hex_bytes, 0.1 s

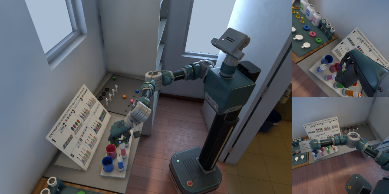R -109 786 545, 1 100 1, -100 1 -6, 7, tips 18 31 107, 18 61 108, 7 45 62, -10 43 56, -22 42 51. Base. Camera 1002, 2 66 75, 100 -2 0

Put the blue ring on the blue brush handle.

86481386E8047FF7D9FFF800800800800800800800800800800800800800800800800800800
